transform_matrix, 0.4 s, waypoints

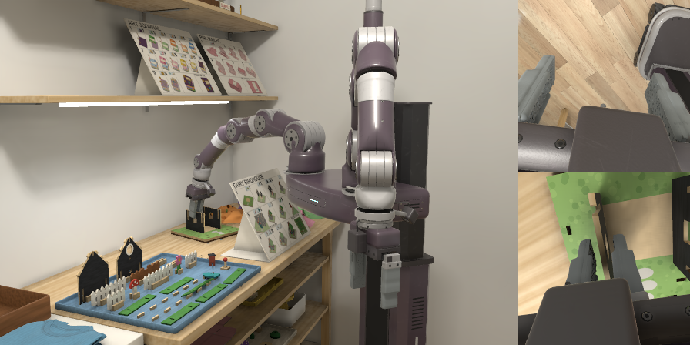R 283 -755 89, 12 -23 -97, -88 -47 0, 21. L 238 498 202, 0 0 -100, 0 -100 0, 94. Base. Camera 744 1289 550, -34 -93 -14, -94 34 -1
right matrix: 0.458 -0.881 0.121 0.283 -0.851 -0.474 -0.228 -0.755 0.258 0.001 -0.966 0.089; gripper: 0.021
left matrix: 1.000 0.000 -0.001 0.238 0.000 -1.000 0.000 0.498 -0.001 0.000 -1.000 0.202; gripper: 0.094
base: 0.000 0.000 0.000

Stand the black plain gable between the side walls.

right matrix: 0.449 -0.885 0.124 0.282 -0.856 -0.466 -0.224 -0.753 0.256 -0.006 -0.967 0.097
left matrix: 1.000 0.000 -0.002 0.239 0.000 -1.000 0.000 0.498 -0.002 0.000 -1.000 0.201
